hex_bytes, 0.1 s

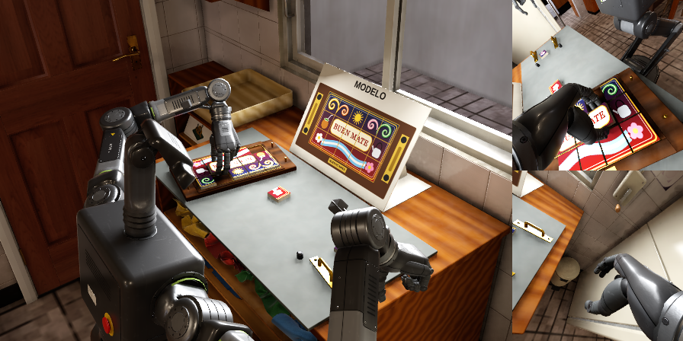R 219 776 752, 0 100 0, 93 0 38, 58, tips 15 10 125, 24 83 125, 7 83 126, -10 40 66, -22 39 60. L -175 880 1393, -22 97 7, -35 -15 92, 44, tips 15 -17 124, 23 -76 125, 6 -75 125, -10 -43 56, -22 -41 51. Base. Camera 1811, -4 54 84, 100 7 0

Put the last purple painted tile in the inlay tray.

80080080080080080064C8008008008008008008008008008008008008008008008008008008008008008A17F38108008017E58018007E5800800800800800800800800800800
